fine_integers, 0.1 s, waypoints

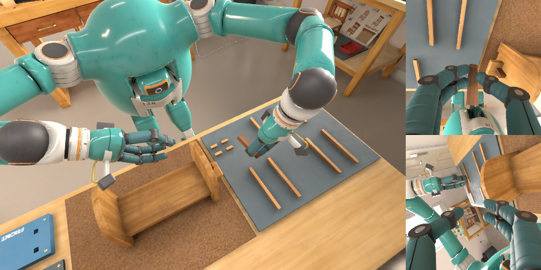R 474 -70 1063, 12 83 -55, -31 -50 -81, 30, tips 0 -24 145, 12 23 147, -12 23 146. L 535 147 958, -18 -22 -96, 18 -97 19, 9, tips 0 12 144, 12 -13 146, -12 -14 146. Base. Camera 742 -77 1445, -54 21 -81, 45 89 -8
47353,-6987,106336,-21148,4079,472,2955,0,-2367,14498,1152,2291,14673,-1151,2306,14638,53522,14710,95825,29136,2325,-2881,855,0,1228,14421,1152,-1306,14624,-1151,-1367,14624,0,0,0

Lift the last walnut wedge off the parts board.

47349,-6994,106342,-21139,4078,471,2978,0,-2344,14507,1151,2313,14677,-1151,2321,14671,51111,5780,100352,27866,3338,-4372,0,0,-1507,12780,1151,1005,13488,-1151,963,13483,-25,60,-6
